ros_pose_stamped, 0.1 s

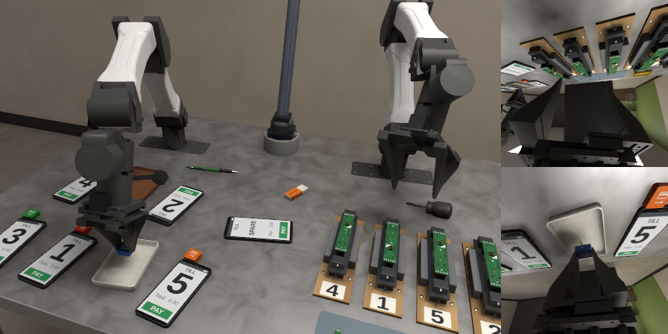R 527 -183 47, 38 1 -92, 0 100 1, 25. L 303 318 113, 65 -20 -73, 46 87 17, 75. Camera 1019 185 549, -83 -22 -51, -26 97 0
right_pose: {position: {x: 0.5273, y: -0.1827, z: 0.0471}, orientation: {x: 0.003, y: 0.981, z: 0.007, w: 0.194}}
right_gripper: {position: 0.0252}
left_pose: {position: {x: 0.3033, y: 0.3182, z: 0.1133}, orientation: {x: 0.253, y: 0.896, z: -0.006, w: 0.364}}
left_gripper: {position: 0.0750}

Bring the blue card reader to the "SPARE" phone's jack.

right_pose: {position: {x: 0.5095, y: -0.1684, z: 0.0600}, orientation: {x: 0.088, y: 0.981, z: -0.003, w: 0.171}}
right_gripper: {position: 0.0228}
left_pose: {position: {x: 0.3034, y: 0.3182, z: 0.1133}, orientation: {x: 0.253, y: 0.896, z: -0.006, w: 0.364}}
